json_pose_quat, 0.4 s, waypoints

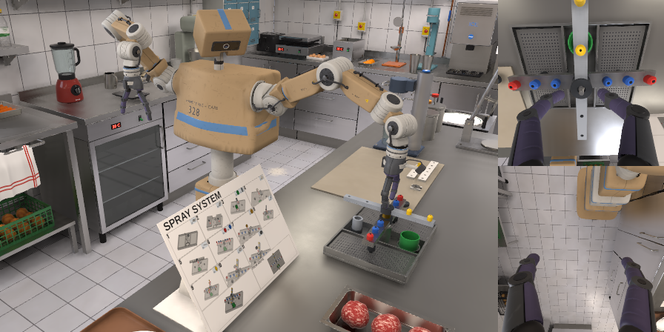R 288 -192 289, 0 0 -100, 0 100 0, 126, tips 0 -74 146, 0 74 147. L 162 766 156, 0 -1 -100, 100 0 0, 52, tips 0 34 146, 0 -34 147. Base. Camera 1372 1067 774, -76 -51 -40, -56 83 1
{"right": {"position": [0.288, -0.192, 0.289], "rotation": [0.001, -0.001, -1.000, 0.000], "gripper": 0.126, "thumb": [0.000, -0.074, 0.146], "index": [0.000, 0.074, 0.147]}, "left": {"position": [0.162, 0.766, 0.156], "rotation": [0.003, 0.707, 0.708, -0.002], "gripper": 0.052, "thumb": [0.000, 0.034, 0.146], "index": [0.000, -0.034, 0.147]}, "base": [0.000, 0.000, 0.000]}

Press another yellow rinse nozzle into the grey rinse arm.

{"right": {"rotation": [0.000, -0.001, -1.000, 0.000]}, "left": {"position": [0.144, 0.759, 0.182], "rotation": [-0.003, 0.532, 0.847, -0.004], "thumb": [0.000, 0.035, 0.146]}}
